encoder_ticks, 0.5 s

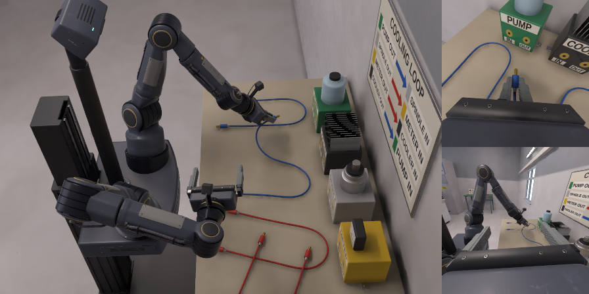R joints 110 17 90 99 47 96 67, 344 -250 368, 10 99 -7, 99 -9 13, 110. L joints -36 27 -33 121 -102 25 -61, 519 239 98, 65 28 -71, 39 -92 0, 14. Torso joints 488. Base. Camera 415 -1143 1386, -4 69 -72, 100 0 -6
3304,2241,3074,3177,2586,3145,2814,110,1643,2356,1675,3426,892,2329,1360,14,488,0,0,2048

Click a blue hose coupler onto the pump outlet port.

3306,2241,3075,3178,2586,3145,2814,110,1813,2443,1643,3242,725,1999,1267,0,488,0,0,2048
